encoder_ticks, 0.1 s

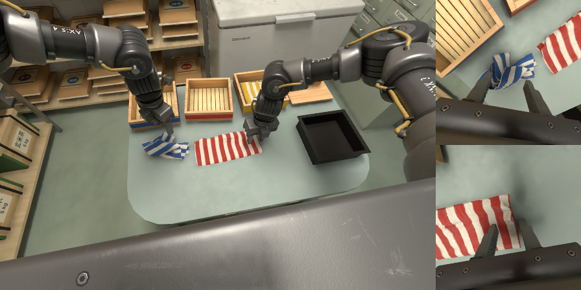R joints 80 30 -115 96 -59 -11 150, 483 -228 14, 0 3 -100, 7 -100 -3, 40. L joints 98 8 -122 90 -59 7 122, 531 100 122, 0 0 -100, -77 -64 0, 59. Torso joints 803. Camera 115 -12 681, 48 -9 -87, -18 -98 0
2956,2388,740,3139,1374,1925,3760,40,3158,2143,659,3077,1377,2130,3435,59,803

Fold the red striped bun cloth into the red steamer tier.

2951,2386,739,3135,1377,1924,3757,40,3158,2143,659,3075,1377,2130,3434,59,803
